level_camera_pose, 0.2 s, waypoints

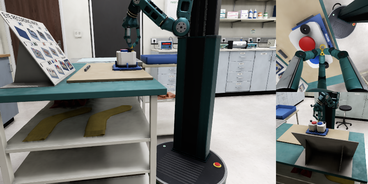R -39 7 1107, 0 100 1, 69 0 -72, 8, tips 0 -12 151, 11 7 152, -10 6 151. Base. Camera 1014, 0 26 97, 100 1 0
R490502527500600501569500428008t500500500i500500500m500500500 B500500500

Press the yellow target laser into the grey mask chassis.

R491504527501600501569500428000t500514492i482489488m517490488
